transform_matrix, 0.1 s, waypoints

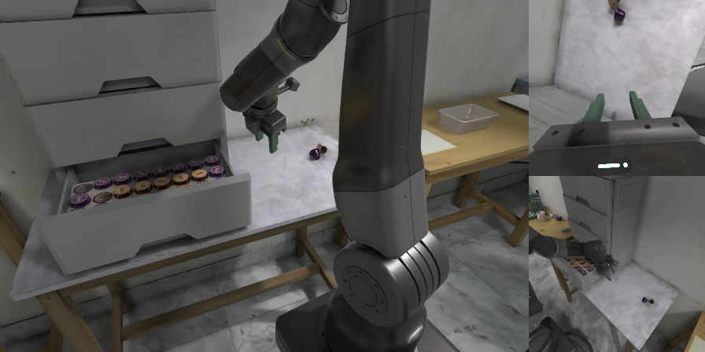R 520 -39 151, 31 -22 -92, -93 -25 -25, 45. Base. Camera -117 287 536, 74 -37 -57, -45 -89 -1
matrix: 0.173 -0.935 0.311 0.520 -0.942 -0.249 -0.225 -0.039 0.287 -0.254 -0.924 0.151; gripper: 0.045
base: 0.000 0.000 0.000

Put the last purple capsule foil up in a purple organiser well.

matrix: 0.136 -0.954 0.267 0.529 -0.959 -0.194 -0.205 -0.078 0.247 -0.228 -0.942 0.139
